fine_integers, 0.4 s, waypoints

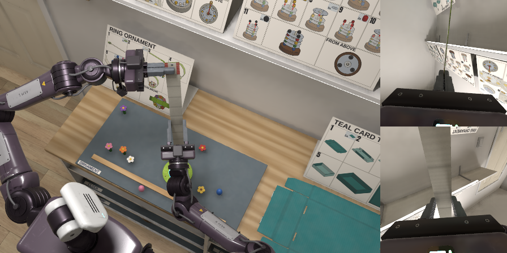R 532 -9 1195, 81 47 35, -50 87 0, 39. L 536 2 1487, 50 -87 0, 87 50 0, 1. Base. Camera -43 -370 2398, 43 23 -87, 46 -89 -1
53244,-864,119528,-3188,11844,4542,3859,53550,172,148714,8153,14167,-8165,125,0,0,0

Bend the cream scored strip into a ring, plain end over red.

53306,-897,119454,-3182,11850,4550,5759,53583,151,148706,8162,14159,-8164,0,2,1,-4
